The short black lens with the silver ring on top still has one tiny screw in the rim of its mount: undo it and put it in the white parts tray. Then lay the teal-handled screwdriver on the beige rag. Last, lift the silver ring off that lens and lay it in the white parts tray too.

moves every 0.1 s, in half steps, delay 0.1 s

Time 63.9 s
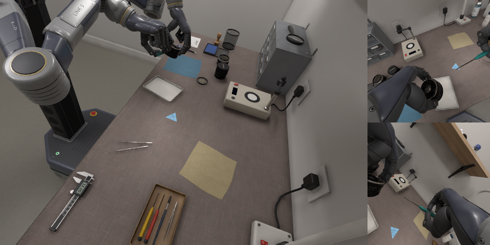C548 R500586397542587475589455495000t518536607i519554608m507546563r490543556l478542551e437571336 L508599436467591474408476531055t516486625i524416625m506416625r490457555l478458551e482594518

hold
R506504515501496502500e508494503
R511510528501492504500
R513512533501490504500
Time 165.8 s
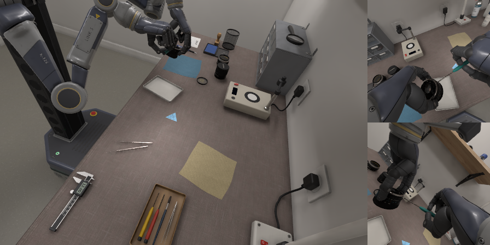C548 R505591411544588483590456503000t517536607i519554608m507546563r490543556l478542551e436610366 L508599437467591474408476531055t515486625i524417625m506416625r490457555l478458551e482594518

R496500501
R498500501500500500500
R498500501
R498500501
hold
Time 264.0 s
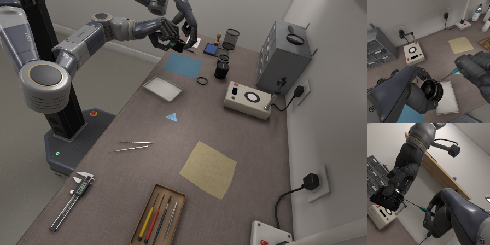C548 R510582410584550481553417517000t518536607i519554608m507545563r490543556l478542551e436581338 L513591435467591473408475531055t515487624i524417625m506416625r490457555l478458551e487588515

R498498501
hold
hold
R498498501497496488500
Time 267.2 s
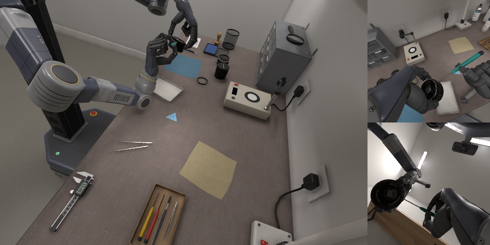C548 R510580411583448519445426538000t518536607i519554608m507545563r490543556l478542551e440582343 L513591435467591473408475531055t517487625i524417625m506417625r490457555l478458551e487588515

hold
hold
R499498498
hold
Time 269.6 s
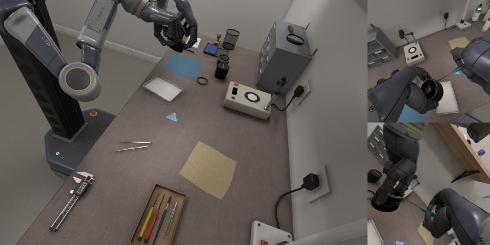C548 R509583410543587476589455495000t519536607i519554608m507545563r490543556l478542551e447591359 L513591435467591473408476531055t516487624i524417625m506416625r490457555l478458551e487588515

hold
hold
hold
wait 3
R499498496501494502500
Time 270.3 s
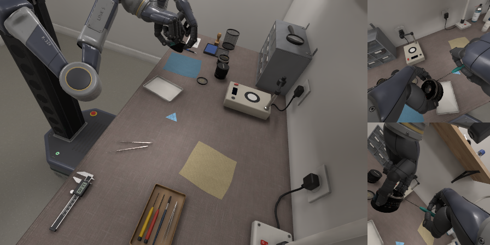C548 R509583410543587476589455495000t519536607i519554608m507545563r490543556l478542551e447591359 L513591435467591473408475531055t516487624i524417625m506416625r490457555l478458551e487588515

R499498492503490503500
R497498493505490502500
R496496495505490502500
R495496498503492501500
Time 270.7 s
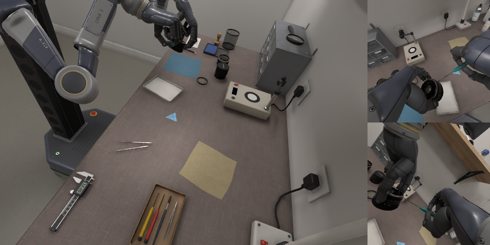C548 R509583409542589482590457500000t519536607i519554608m507545563r490543556l478542551e445593356 L513591435467591473408475531055t516487624i524417625m506416625r490457555l478458551e487588515

hold
hold
hold
Rt499506498e500488489
Re502464473
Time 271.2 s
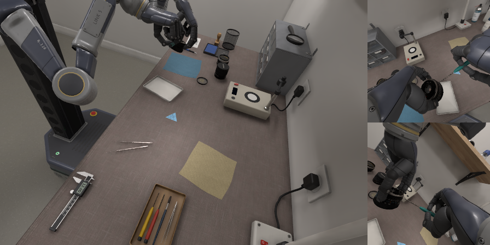C548 R509583409542589483590457502000t519536607i519554608m507545563r490543556l478542551e444592355 L513591435467591473408475531055t516487624i524417625m506416625r490457555l478458551e487588515

R499498498e504444462
Re503434460
Re501434465
Re499434470
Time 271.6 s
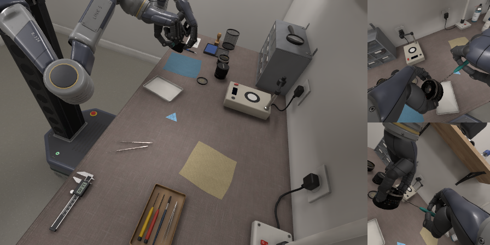C548 R509583409542589483590457501000t518536607i519554608m507545563r490543556l478542551e445579347 L513591435467591473408475531055t516487624i524417625m506416625r490457555l478458551e487588515

Re499452481
hold
hold
hold
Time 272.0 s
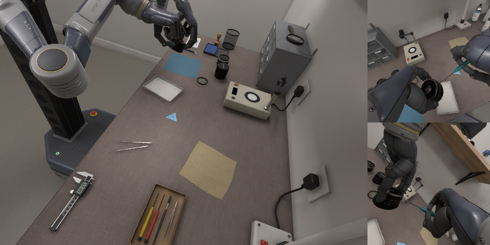C548 R509583409542589483590457501000t518536607i519554608m507545563r490543556l478542551e445573344 L513591435467591473408475531055t516487624i524417625m506416625r490457555l478458551e487588515

hold
R497500503
hold
R499500503
hold
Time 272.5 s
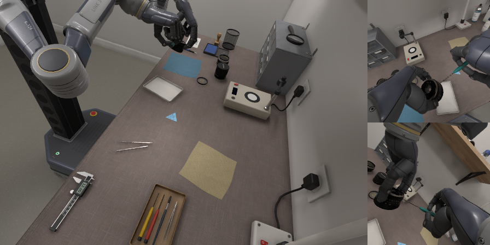C548 R509583409542589483590457501000t518536607i519554608m507545563r490543556l478542551e445573345 L513591435467591473408475531055t516487624i524417625m506416625r490457555l478458551e487588515

hold
hold
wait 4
R496498500502504499500t500509496i502490492
R496496500501506497500i502489492
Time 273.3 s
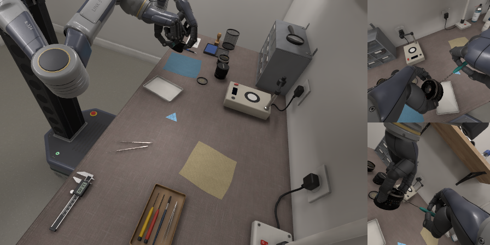C548 R509583409542589483590457500000t518536607i519554608m507545563r490543556l478542551e446573345 L513591435467591473408475531055t516487624i524417625m506416625r490457555l478458551e487588515

R498498501501506497500t501509496
R498498501501504497500
R498500501
R496500501
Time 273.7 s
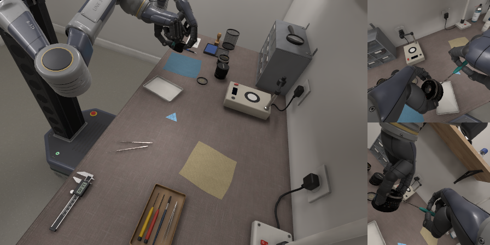C548 R510583409543588482590456497000t518536607i521553608m507545563r490543556l478542551e446573346 L513591435467591473408475531055t516487624i524417625m506416625r490457555l478458551e487588515

hold
hold
R498498501
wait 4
R497498497t501507497i500491494
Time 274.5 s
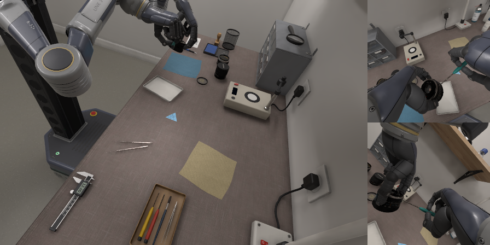C548 R510583410543588482590456497000t518536607i521553608m507545563r490543556l478542551e446573346 L513591435467591473408475531055t516487624i524417625m506416625r490457555l478458551e487588515

R496498495t501506497i500492494
Rt501505498
R497498499i499493495
Rt500505498i501494496
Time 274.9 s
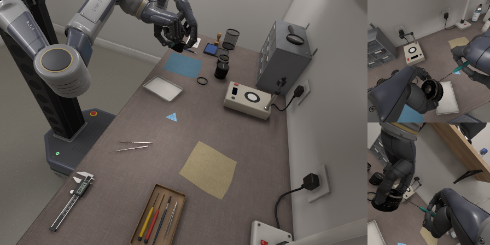C548 R509583409543588482590456497000t519535607i519553608m507545563r490543556l478542551e446573346 L513591435467591473408475531055t516487624i524417625m506416625r490457555l478458551e487588515

hold
Rt500504498i501495496
hold
hold
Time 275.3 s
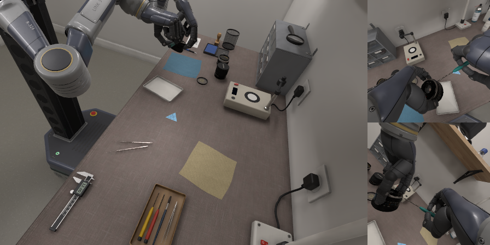C548 R509583409543588482590456497000t518535607i519553608m507545563r490543556l478542551e446573346 L513591435467591473408475531055t516487624i524417625m506416625r490457555l478458551e487588515

Ri501495497
Rl501500501
Rm500500501r500500501
hold
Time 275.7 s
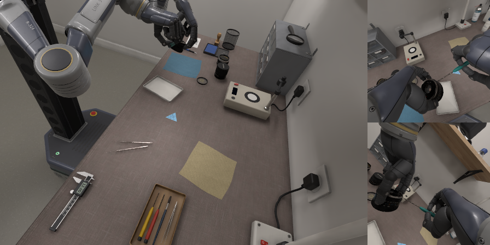C548 R509582409543588482590456497000t518535607i519553608m507545564r490543557l478542552e446573346 L513591435467591473408475531055t516487624i524417625m506416625r490457555l478458551e487588515

hold
R497498499498498501500t500505498i501494496
R497498499499496503500m500500499r500500499
R498500501499494503500l500500499
R498500501499494503500t500506498
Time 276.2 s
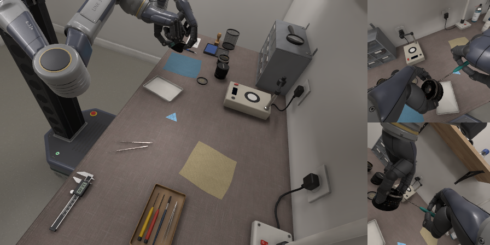C548 R509583409542589483590457500000t518535607i519553608m507545563r490543557l478542551e446573345 L513591435467591473408475531055t516487624i524417625m506416625r490457555l478458551e487588515

R499500503
hold
hold
hold
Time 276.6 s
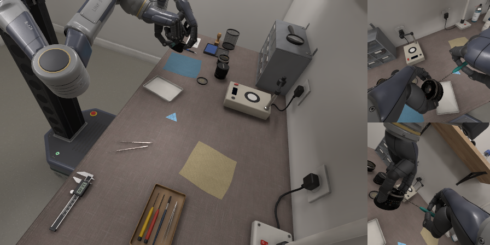C548 R510583409542589483591458502000t518536607i519554608m507545563r490543556l478542551e446573345 L513591435467591473408475531055t516487624i524417625m506416625r490457555l478458551e487588515

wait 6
R496500501
R497500503
hold
hold
R498498501
hold
R498500501
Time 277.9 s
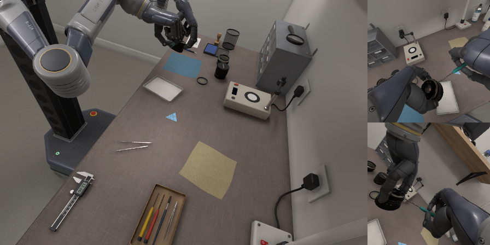C548 R510583410542589483591458502000t518536607i519554608m507545563r490543556l478542551e446573345 L513591435467591473408475531055t516487624i524417625m506416625r490457555l478458551e487588515

R498500501
hold
R496498501
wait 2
R498500501
hold
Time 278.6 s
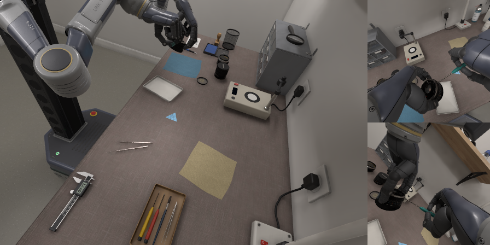C548 R510583410542589483591458502000t518536607i519554608m507545563r490543556l478542551e446573346 L513591435467591473408475531055t516487624i524417625m506416625r490457555l478458551e487588515

hold
hold
R497498499
R497498497
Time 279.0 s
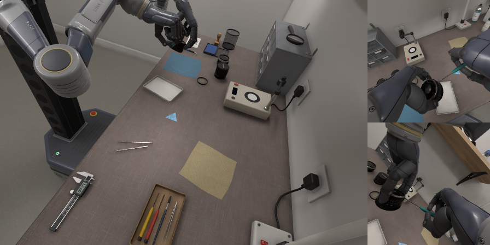C548 R510583410542589483591458502000t518536607i519554608m507545563r490543556l478542551e446573345 L513591435467591473408475531055t516487624i524417625m506416625r490457555l478458551e487588515

hold
R495498498
hold
R498498501
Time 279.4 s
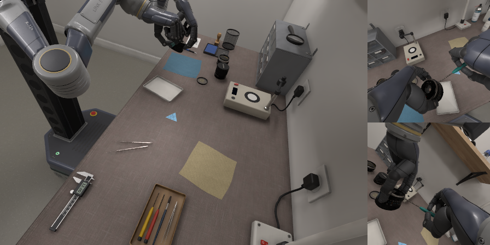C548 R509583410542589483591458502000t518536607i519554608m507545563r490543556l478542551e446573345 L513591435467591473408475531055t516487624i524417625m506416625r490457555l478458551e487588515

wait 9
R496500501
hold
hold
R498498501
hold
R498498501
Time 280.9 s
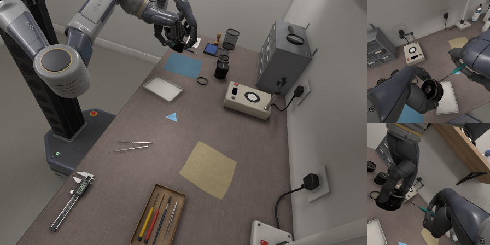C548 R510583410542589483591458502000t518536607i519554608m507545563r490543556l478542551e446573346 L513591435467591473408475531055t516487624i524417625m506416625r490457555l478458551e487588515

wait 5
R498500501
hold
hold
hold
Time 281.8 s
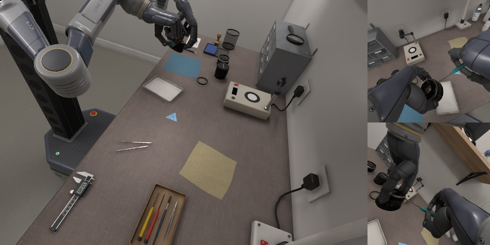C548 R510583410542589483591458502000t518536607i519554608m507545563r490543556l478542551e446573346 L513591435467591473408475531055t516487624i524417625m506416625r490457555l478458551e487588515

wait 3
R496498500496496484500e488502486
R496500500492490469500
R494500500490486465500
R494500500493486466500
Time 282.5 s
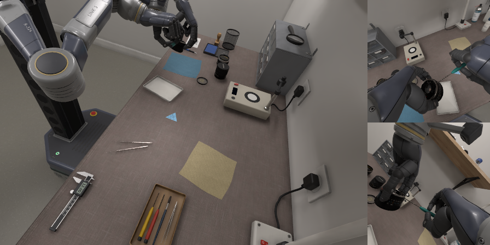C548 R510583410558579482581442509000t518536607i519554608m507545563r490543556l478542551e442576342 L513591435467591473408475531055t516487624i524417625m506416625r490457555l478458551e487588515

R496500500493488466500e464522474
R496500500492488464500
R496500501492486464500
R496500500492486464500e459524478
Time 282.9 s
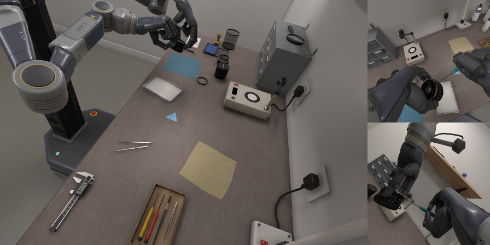C548 R510582410578560485562424520000t518536607i519554608m507545563r490543556l478542551e433581336 L513591435467591473408475531055t516487624i524417625m506416625r490457555l478458551e487588515

R496500500492488464500
R496500500492488464500
R496500500492486464500e464516486
R496500501492486464500
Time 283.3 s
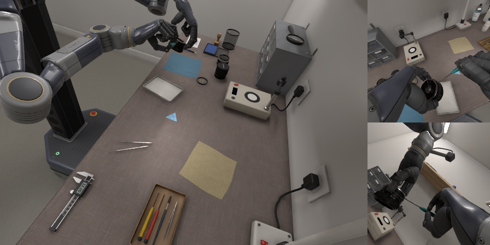C548 R510582411593536491537412530000t518536607i519554608m507545563r490543556l478542551e425586333 L513591435467591473408475531055t516487624i524417625m506416625r490457555l478458551e487588515

R498500501492488464500
R497500499490488465500
R497500499490486465500
R496500501492486464500t499506497i501494497e506490498
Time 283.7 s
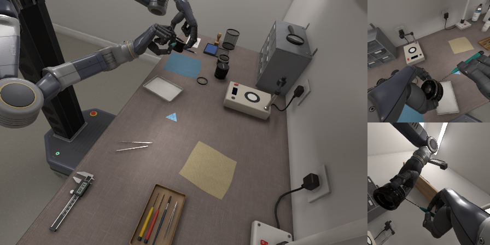C548 R510581411599511499510408538000t518536607i519554608m507545563r490543556l478542551e421588331 L513591435467591473408475531055t516487624i524417625m506416625r490457555l478458551e487588515

R496500501492486464500
R498498501492486464500
R498500501492488464500
R498500501492488464500
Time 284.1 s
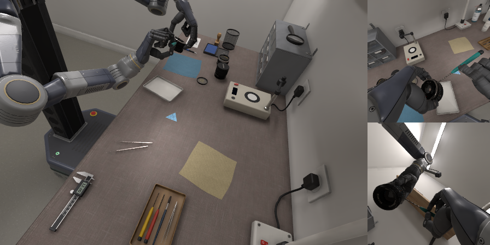C548 R510581411598484509482411543000t517536607i519554608m507545563r490543556l478542551e424586332 L513591435467591473408475531055t516487624i524417625m506416625r490457555l478458551e487588515

R496500501492486464500
R498500501490486465500
R497500499491488467500
R497500499494488468500
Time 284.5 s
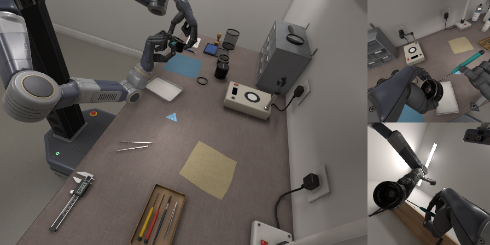C548 R510580411589460521455423545000t517536607i519554609m507545563r490543556l478542551e431585336 L513591435467591473408475531055t516487624i524417625m506416625r490457555l478458551e487588515

R498500501496492480500
hold
hold
R498498501500502500500
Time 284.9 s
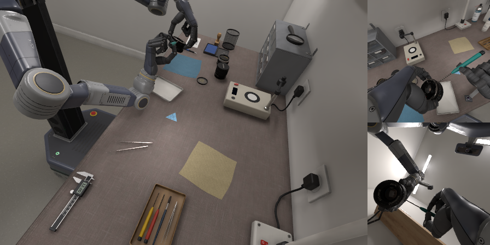C548 R509580412584453525446428544000t517536607i519554609m507545563r490543556l478542551e433585338 L513591435467591473408475531055t516487624i524417625m506416625r490457555l478458551e487588515

hold
hold
R497498499
R497496497
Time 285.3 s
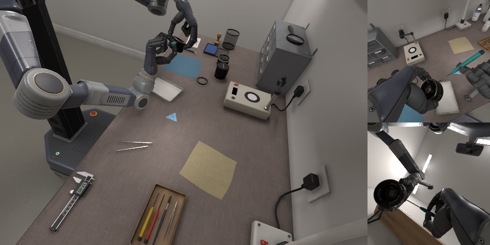C548 R509580412585453524447428544000t517536607i519554609m507545563r490543556l478542551e433585338 L513591435467591473408475531055t516487624i524417625m506416625r490457555l478458551e487588515

R496496495
R496496495501502502500
R497496497505506517500
R497494497508514536500
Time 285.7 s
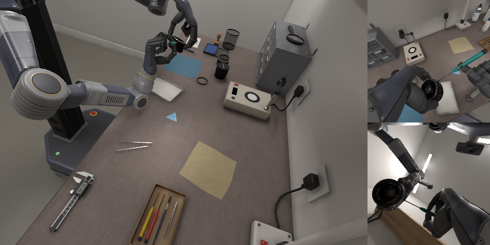C548 R510580411588457522452424544000t517536607i519554609m507545563r490543556l478542551e431585336 L513591435467591473408475531055t516487624i524417625m506416625r490457555l478458551e487588515

R496492495513522553500
R496494495516526567500
R496496500515524563500e439540488
R496496501513520553500e441566509
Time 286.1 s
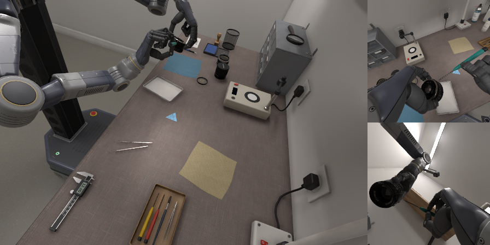C548 R510580409600499503498409540000t517536607i519554609m507545563r490543556l478542551e418590331 L513591435467591473408476531055t516487624i524417625m506416625r490457555l478458551e487588515

R497494499511518549500e453578527
R497492499510516548500e482556531
R498494501512516547500e525512520
R501498502510518548500
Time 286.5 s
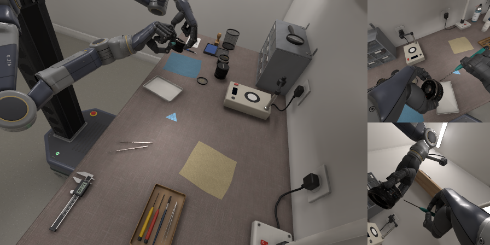C548 R510580408593535492536411530000t517536607i519554609m507545563r490543556l478542551e415600336 L513591435467591473408475531055t516487624i524417625m506416625r490457555l478458551e487588515

R503500501509518550500
R503500501511520554500
R503500501515524563500
R501502502515524565500
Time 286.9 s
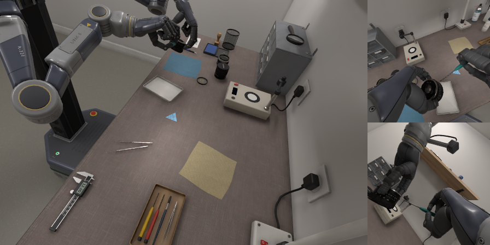C548 R510581408569571483573433514000t517536607i519554609m507545563r490543556l478542551e433592342 L513591434467591474408475531055t516487624i524417625m506416625r490457555l478458551e487588515

R500500504512520558500
R499498503509514539500
R496498501506508519500
R496500501t501505498i502493495
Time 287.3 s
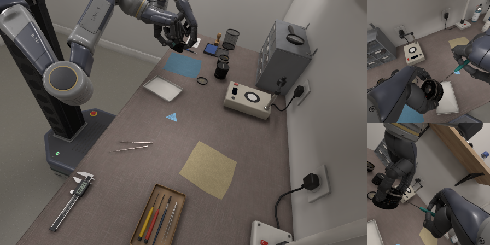C548 R509582409542589483590457502000t517536607i519554609m507545563r490543556l478542551e445585350 L513591435467591473408475531055t516487624i524417625m506416625r490457555l478458551e487588515

R498500501
hold
R498500501
R498500501
